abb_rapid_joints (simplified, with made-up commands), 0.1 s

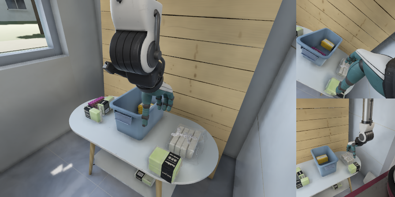R joints 17 60 -5 127 -21 -44 3, 740 -231 635, 0 0 -100, 100 -2 0, 86, tips 15 -2 126, 21 97 126, 4 100 125, -12 99 122. Camera 403 -403 901, 75 43 -49, 51 -86 3
MoveAbsJ [17.2,59.5,-5.0,127.0,-21.3,-44.5,3.1], v10, fine, tool0;
g_MoveTo 85.6;
Set_thumb [15.1,-2.2,125.7];
Set_index [21.0,96.6,126.3];
Set_middle [4.0,100.0,125.2];
Set_ring [-12.4,99.2,121.6];

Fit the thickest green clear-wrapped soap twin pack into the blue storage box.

MoveAbsJ [20.2,66.1,-5.5,121.5,-23.7,-45.8,2.9], v300, fine, tool0;
g_MoveTo 80.8;
Set_thumb [15.1,-3.3,125.8];
Set_index [21.0,97.6,126.3];
Set_middle [4.0,97.1,125.2];
Set_ring [-12.4,98.4,121.7];
